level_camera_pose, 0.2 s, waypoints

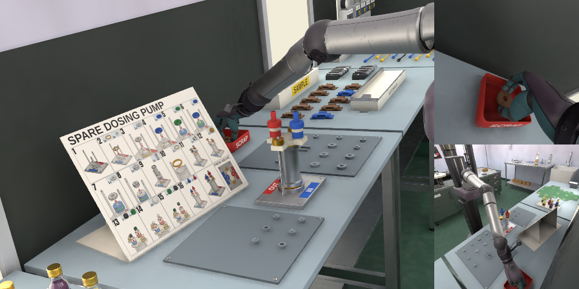R -44 544 1632, -18 96 21, -62 -28 73, 36, tips 15 21 124, 24 72 125, 6 73 125, -10 43 56, -22 41 51. Base. Camera 1369, -4 32 95, 99 13 0
R489636658482596521438472573036t500500500i500500500m500500500r500500500l500500500 B500500500

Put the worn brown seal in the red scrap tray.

R489636658482596521438472573021t500503500i500499500m500498500r500499500l501499501
